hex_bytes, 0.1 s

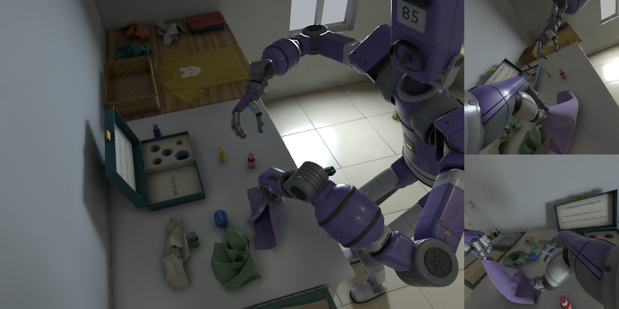R 26 775 844, 27 62 -74, -94 0 -34, 41, tips 15 19 125, 21 75 125, 4 75 125, -13 76 122. L 82 783 586, 0 100 7, 62 5 -78, 0, tips 15 -42 125, 23 -53 126, 3 -45 125, -13 -47 121. Base. Camera 971, -3 72 69, 100 5 0

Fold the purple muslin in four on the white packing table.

8098087FC7F183380690D8008008008008008008008008008008008007FF7CD78D83980876BFFF800800800800800800800800800800800800800800800
